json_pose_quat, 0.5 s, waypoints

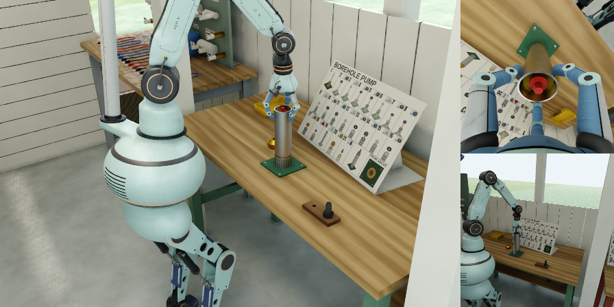R 277 -253 204, 1 0 -100, 14 99 0, 54, tips 0 -35 147, 32 19 146, -29 17 147. Base. Camera -880 -1169 880, 61 62 -49, 69 -72 -6
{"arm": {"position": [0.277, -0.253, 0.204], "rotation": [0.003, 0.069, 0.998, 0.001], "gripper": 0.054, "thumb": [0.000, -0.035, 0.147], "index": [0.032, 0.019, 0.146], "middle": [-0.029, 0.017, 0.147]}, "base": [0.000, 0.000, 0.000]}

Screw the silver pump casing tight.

{"arm": {"rotation": [-0.001, 0.579, 0.816, 0.003], "gripper": 0.039, "thumb": [0.000, -0.021, 0.143], "index": [0.018, 0.010, 0.142], "middle": [-0.016, 0.009, 0.142]}}
